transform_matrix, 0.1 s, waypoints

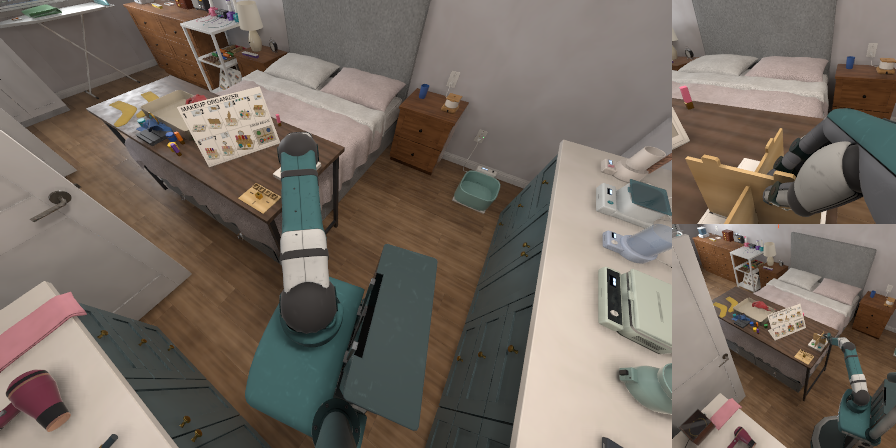R 445 -689 938, 65 -19 -74, -26 -97 2, 0, tips 15 39 125, 21 54 126, 4 54 126. Base. Head -70 55. Camera -35 105 1648, 20 -54 -82, -94 -34 0
matrix: 0.713 -0.259 0.652 0.445 -0.180 -0.966 -0.186 -0.689 0.678 0.015 -0.735 0.938; gripper: 0.000; thumb: 0.015 0.039 0.125; index: 0.021 0.054 0.126; middle: 0.004 0.054 0.126
base: 0.000 0.000 0.000
head: -1.221 0.958

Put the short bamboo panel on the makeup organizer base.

matrix: 0.714 -0.257 0.651 0.445 -0.184 -0.966 -0.181 -0.689 0.676 0.009 -0.737 0.932; gripper: 0.001; thumb: 0.015 0.048 0.122; index: 0.021 0.047 0.123; middle: 0.004 0.050 0.124
base: 0.000 0.000 0.001
head: -1.204 0.964
